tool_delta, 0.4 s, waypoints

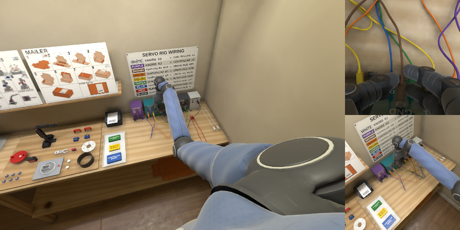R -88 842 890, 0 100 0, -97 0 -25, 6, tips 0 -16 177, 15 10 178, -15 15 178. Base. Head -34 45. Camera 944, 0 71 70, 100 0 0

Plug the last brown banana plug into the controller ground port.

R499500501500500500494t500514494i500490495m500489496 B500500500 E501500
